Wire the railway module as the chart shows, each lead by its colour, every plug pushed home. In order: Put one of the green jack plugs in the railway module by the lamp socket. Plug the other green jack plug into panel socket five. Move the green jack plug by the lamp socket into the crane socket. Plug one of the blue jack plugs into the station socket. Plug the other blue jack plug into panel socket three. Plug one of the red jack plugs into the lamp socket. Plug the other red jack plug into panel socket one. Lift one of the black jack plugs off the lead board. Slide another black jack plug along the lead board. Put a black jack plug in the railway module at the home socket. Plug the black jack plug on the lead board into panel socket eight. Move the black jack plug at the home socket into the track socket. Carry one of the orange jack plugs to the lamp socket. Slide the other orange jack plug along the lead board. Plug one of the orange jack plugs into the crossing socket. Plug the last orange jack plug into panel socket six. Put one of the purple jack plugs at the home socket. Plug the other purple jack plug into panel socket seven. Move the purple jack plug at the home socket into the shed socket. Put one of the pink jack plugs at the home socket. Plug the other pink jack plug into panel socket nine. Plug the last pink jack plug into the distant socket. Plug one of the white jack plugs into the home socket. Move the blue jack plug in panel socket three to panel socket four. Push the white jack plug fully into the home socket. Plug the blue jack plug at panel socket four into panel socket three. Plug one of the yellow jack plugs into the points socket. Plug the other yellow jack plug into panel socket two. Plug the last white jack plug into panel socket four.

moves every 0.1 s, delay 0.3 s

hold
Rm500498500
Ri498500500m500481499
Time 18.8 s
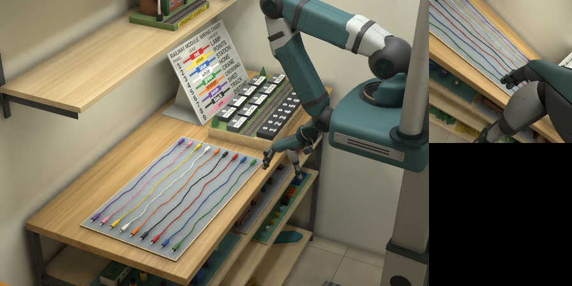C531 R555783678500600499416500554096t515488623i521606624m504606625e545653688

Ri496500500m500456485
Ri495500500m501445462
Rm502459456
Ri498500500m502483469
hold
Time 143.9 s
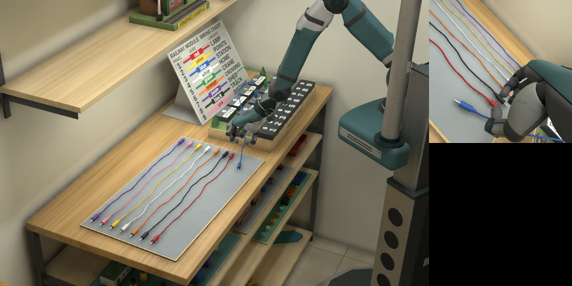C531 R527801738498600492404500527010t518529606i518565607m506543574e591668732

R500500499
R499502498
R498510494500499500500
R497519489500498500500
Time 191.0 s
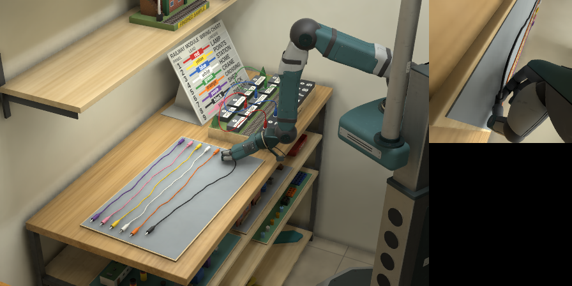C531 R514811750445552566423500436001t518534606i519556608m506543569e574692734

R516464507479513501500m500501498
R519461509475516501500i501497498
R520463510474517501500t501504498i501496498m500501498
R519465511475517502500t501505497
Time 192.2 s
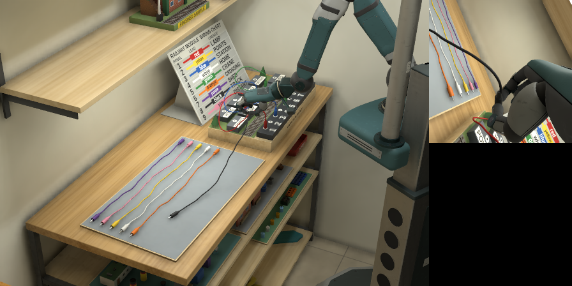C531 R531775761468591528407465507002t518534606i519556608m506545563e608655737

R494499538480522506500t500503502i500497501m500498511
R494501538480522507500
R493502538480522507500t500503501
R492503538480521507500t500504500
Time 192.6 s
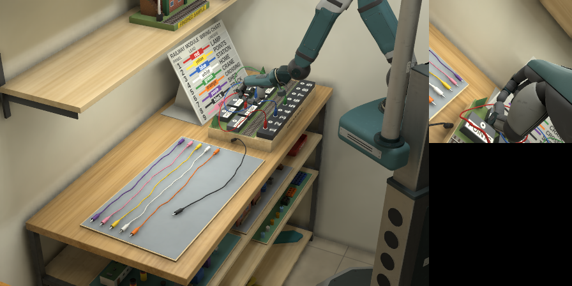C531 R530772774468594510418467546000t518538605i519552607m507544564e610655742

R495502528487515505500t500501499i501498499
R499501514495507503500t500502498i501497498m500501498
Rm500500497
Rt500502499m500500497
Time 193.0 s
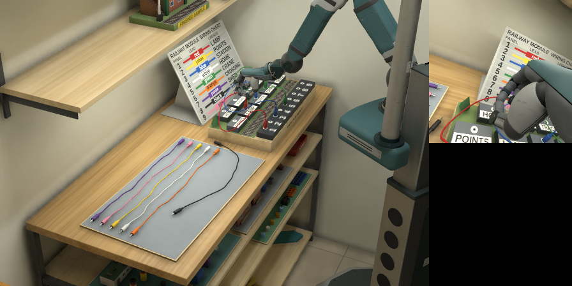C531 R526773788459591494439477576000t518540607i519552608m507543574e608659748

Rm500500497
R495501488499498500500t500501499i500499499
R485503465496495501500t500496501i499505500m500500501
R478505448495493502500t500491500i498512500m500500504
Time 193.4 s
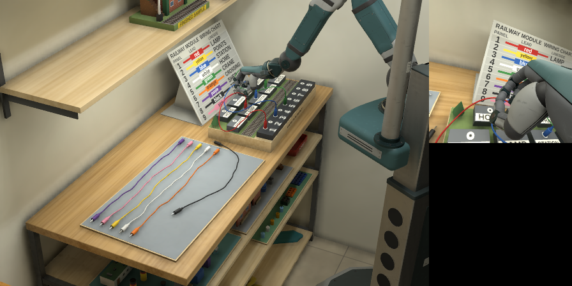C531 R526773790457590494442478578000t518540606i520551608m507543571e608659749

R475505442495492502500t500490501i498513500m500500505
R475505441494491502500t500492501m500500502
R475505440494492502500t500496500m500500501
R475505440494492502500
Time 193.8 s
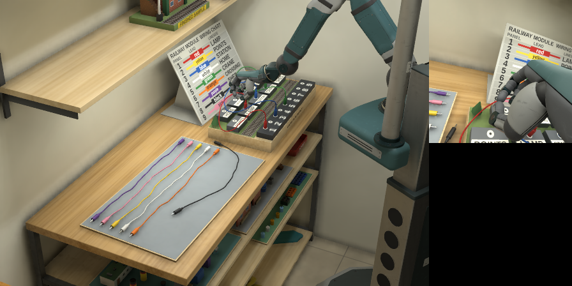C531 R520775775456589486437481575002t518534606i518559608m507543572e604660743

R475505440494492501500
R475506440494492501500
R475505439494492501500
R475505439494492501500
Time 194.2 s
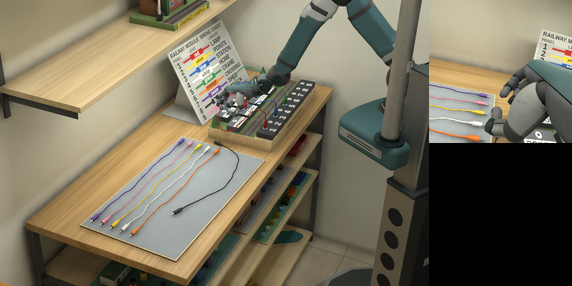C531 R510777751456586474429485569011t518529606i517565608m507543574e598662735

R476504440494493500500
R476505440494493500500
R475505440494494500500
R475505440494494500500
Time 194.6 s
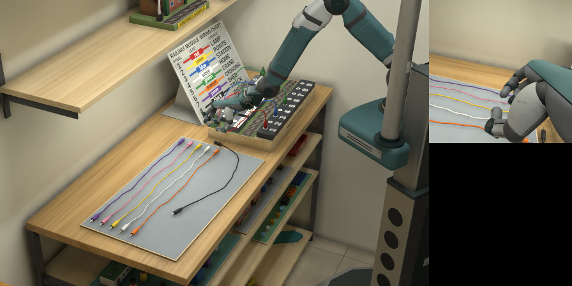C531 R499779726459583462422490561011t518529606i517565608m507543574e591666726

R476505441494495499500
R477509443494495499500
R479516447495496499500
R482524456496496500500
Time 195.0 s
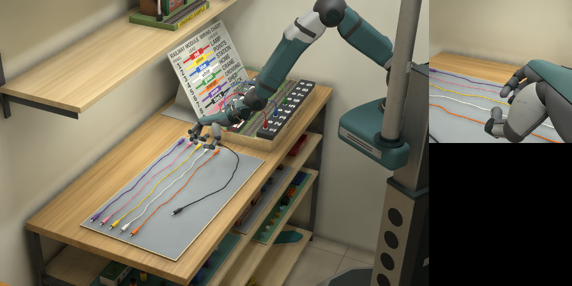C531 R489781702464580452416495555011t518529606i517565608m507543574e586673716

R487532469498497500500
R492538481499498500500
R495541488499499500500
R497533493
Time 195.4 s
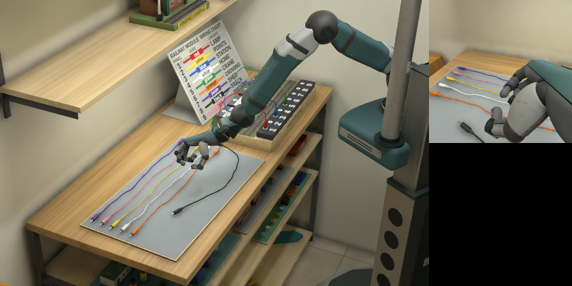C531 R480791680469577445413500549011t518529606i517565608m507543574e579685708

R499517498
R500504500500500501500
R501499501
hold
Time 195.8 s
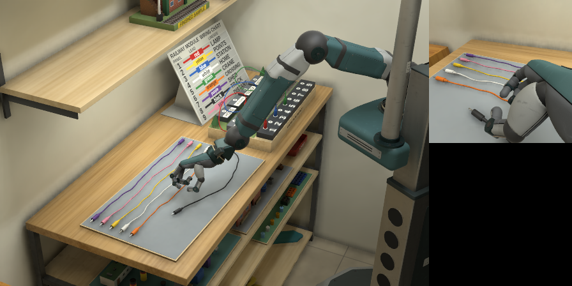C531 R478803677470577444412501548011t518529606i517565608m507543574e574695706

R498503497500499500500t499495500i499505500
R495510489500498500500
R493515483500498500500
R492516481500497500500i500501500
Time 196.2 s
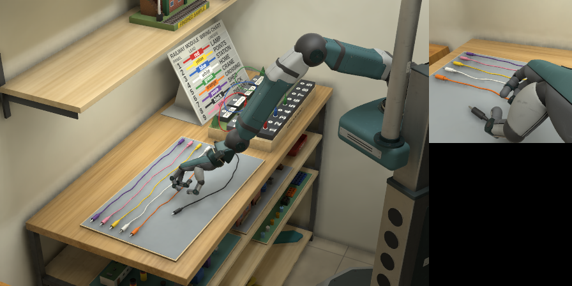C531 R478803677469577444412500548011t518528606i517565608m507543574e574696706

R493516484
R495515489
R498514494500499500500
R500513497
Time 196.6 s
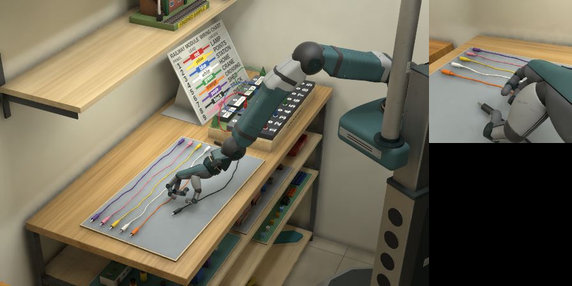C531 R475810670471577443411500545018t517524606i517570608m507543574e572704702

R500509500
hold
hold
hold
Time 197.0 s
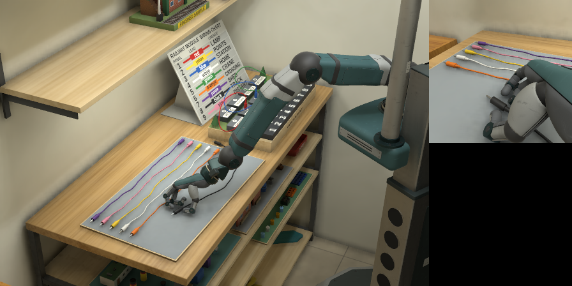C531 R475815667472577442410500544018t517524606i517570608m507543574e571709701

hold
Rt500505500i500495500
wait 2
Ri501495500
Rt500502500
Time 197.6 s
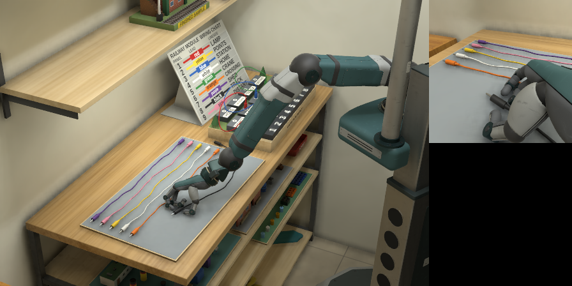C531 R474815667472577442410500544013t518527606i517566607m507543574e570709701

Rt500502500i501496500
Rt500503500i500496500
Rt499504500i500496500
Rt499504500i500496500
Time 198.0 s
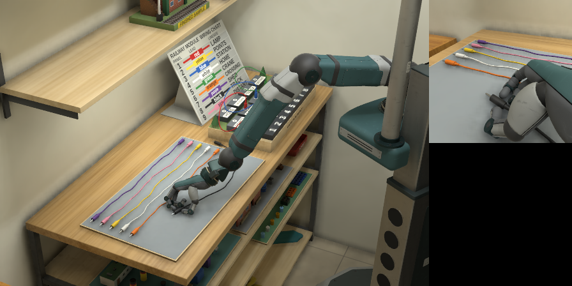C531 R474816668472577442410500544009t518529606i518562607m507543574e570709701

Rt499504500i500496500
Rt500499500i500500501
Rt500499499i500500499m500500499
R501501499495503503500m500500498
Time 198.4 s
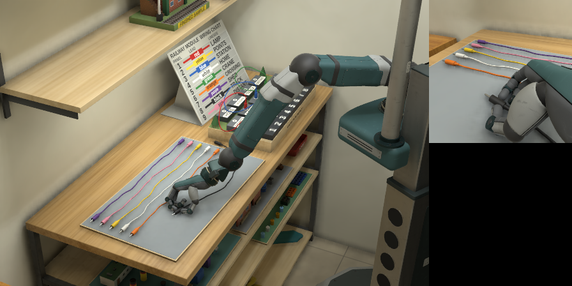C531 R474816668472577442410500544003t518532606i518558608m507543574e570709701

R501502499487507507500t500502500i500499500m500500497
R501502500485508507500i500498500
R501502500491505504500
Rm500500499
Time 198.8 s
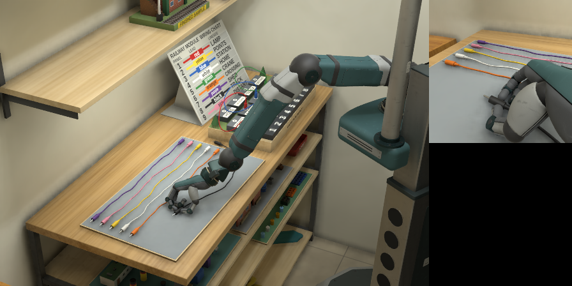C531 R474816667468573440411500546004t518532606i518558607m507543573e570711701

hold
R501502500500500500500
hold
hold
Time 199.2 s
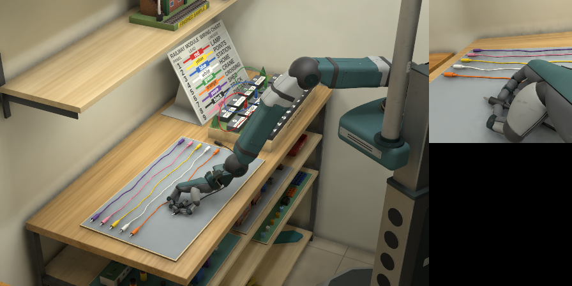C531 R474815667461564434414500552003t518533607i518557608m506544571e570712701

Rt500503498i501496498m500500499
Rt500506497i501494497m500500497
R500496500t500507497i501493497
R500491499t500507497i501493497m500500497
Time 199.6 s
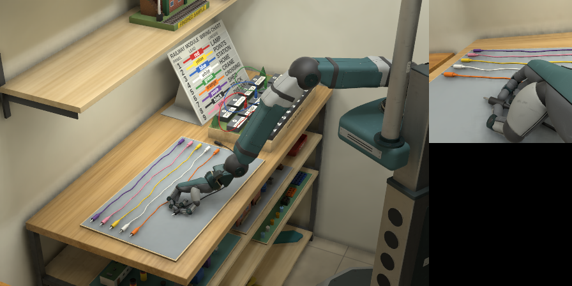C531 R474815667460565435414499551002t518533606i518557608m506544571e570712701

R501486499t500506498i501494497m500500497
R504485500t501504499i501496498m500500497
R512482501t501503499m500500497
R524481501500499500500
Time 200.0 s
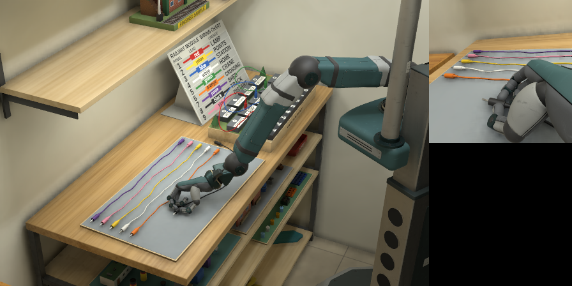C531 R474812667461564434414500551001t517535606i518556608m506544567e571709701

R536479501
R544478502500498500500t501504498i501495497
R548478502t501505498i501494497m500501499
R549479501500498499500t501506498
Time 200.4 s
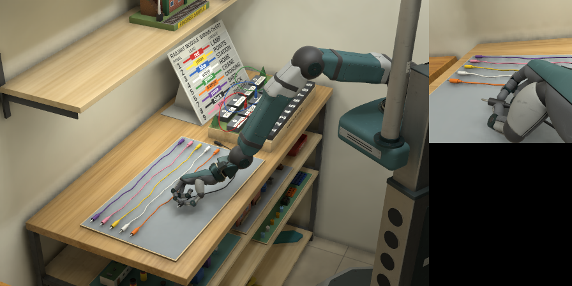C531 R481806668461564434414500551001t518534606i519556608m506544564e574698702

R549480501500498499500i501493496
R550479501500497500500t501507497i501492496
R549478500500497500500
R548477499500497500500m500500499
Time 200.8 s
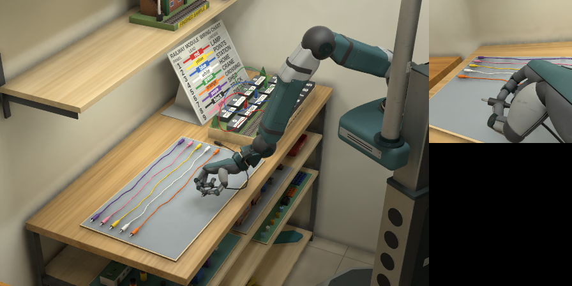C531 R501797669463564433413500549001t518535606i519556608m506545563e581683702

R546477498500497500500
R544476497500497499500
R542475496500496499500
R540474495500496500500
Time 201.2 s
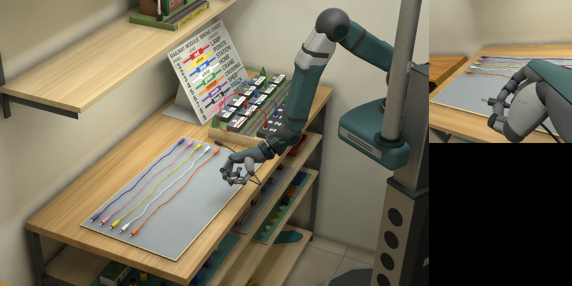C531 R521787670465564432411500546001t518535606i518556609m506545563e591670702

R538473494500496500500
R536471494499496500500
R527470493500496500500
R516469491500497500500
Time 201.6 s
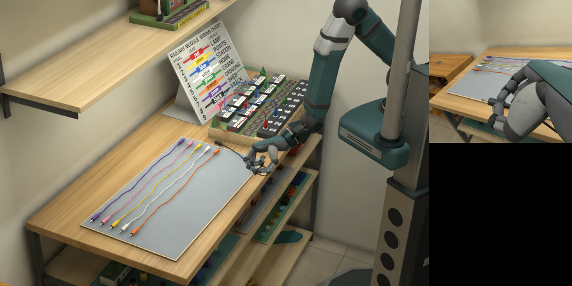C531 R538777669468565431409500541001t518535606i518556609m506545562e604659704

R507470491500497499500
R503471492t500505498i501494496
R503471494500498500500t500503499i501496497m500500501
R503471495
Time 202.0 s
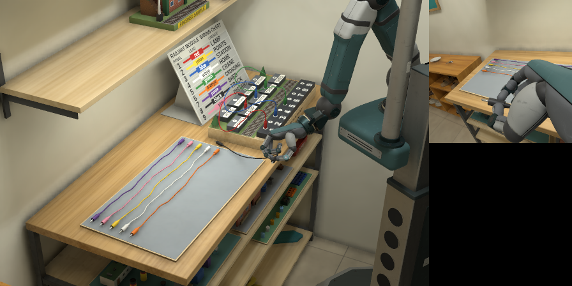C531 R547764666471564429407500537001t518535606i518556609m506545562e619649708

R503471495500498500500m500500502
R502471494
R501471493500498500500
R500471493
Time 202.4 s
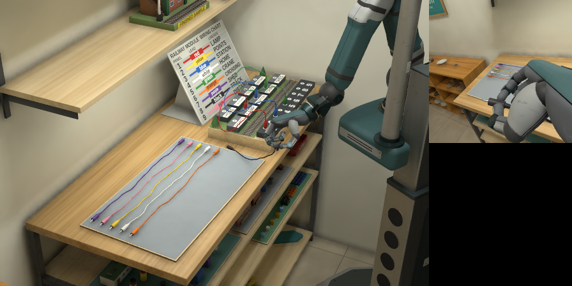C531 R548752664473564428406500535001t517534606i519556608m506545563e632644713

R500471494
R500473495500499500500
R500482496500499500500
R500493498
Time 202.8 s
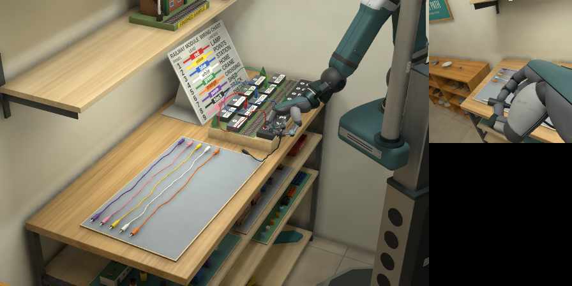C531 R548739661475564428406500533001t517534606i519556608m506545564e643642718

hold
hold
hold
hold
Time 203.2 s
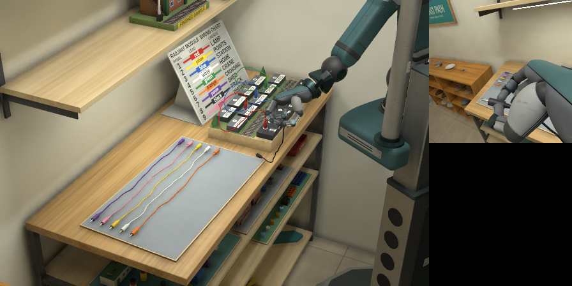C531 R548734660475564428405500532001t517534606i519556608m506545564e646642719

hold
hold
R495491515500504500500
R491481531500508500500
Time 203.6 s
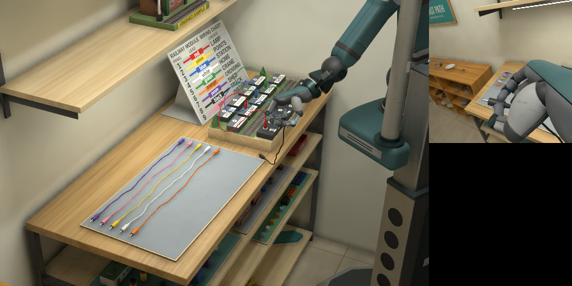C531 R548734660475564428405500532001t517534606i519556608m506545564e646642719

R489476539500510500500
R489476539500510500500
R487477539500510500500t501505498i501495497
R487477540501510500500i501494497m500500499
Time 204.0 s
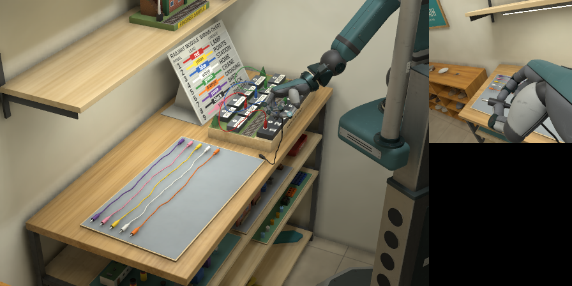C531 R546728670469564430408500540001t517534606i519556608m506545564e653642723

R487477541501510500500t501506497
R488477540500510500500t501507497i501493496
R488478537500510500500m500500499
R489480535500509500500
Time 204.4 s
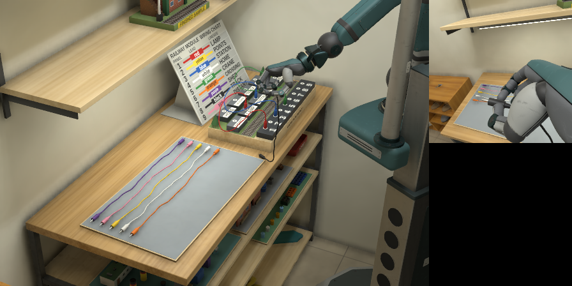C531 R540718688459564436416500554001t517535606i518556608m506545564e661642724

R489481533501508500500
R490483531501508500500
R490483530500507500500
R490483530500507500500t501506497
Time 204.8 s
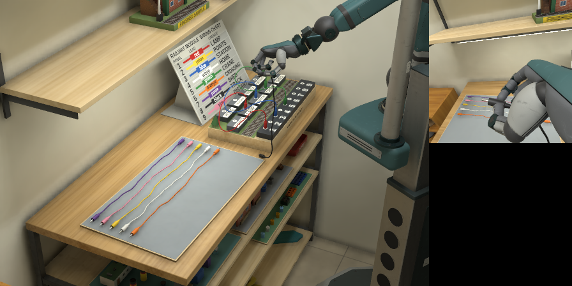C531 R536710699452564440422501563001t517535606i518556608m506545563e665643724

R490482530500507500500t501504498i501495497
R489483529500507501500t501503499i501496498
R485484525500506500500
R482486519501504500500m500500501
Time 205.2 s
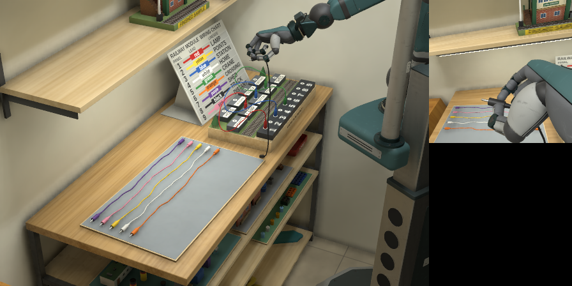C531 R531703711446564445429501571001t517535606i518556608m506545563e665643722

R479488510m500500502
R479491504
R479493500
R479493498
